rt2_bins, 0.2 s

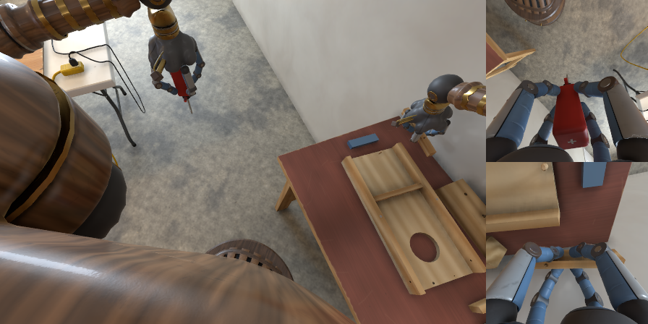R 853 -396 106, 25 -30 -92, 94 -14 30, 25, tips 0 -22 178, 21 -2 176, -2 23 177, -23 2 177. L 509 415 333, 2 3 -100, -85 53 0, 47, tips 0 32 178, 27 -5 176, -8 -35 178, -40 5 179. Base. Camera 95 27 877, 41 18 -90, 41 -91 0

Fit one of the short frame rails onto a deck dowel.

0 119 136 129 135 128 101 241 128 128 128 128 128 128 128 128 128 128 128 128 128 128 128 128 128 128 214 128 128 128 128 128 128 128 128 128 128 128 128 128 128 128
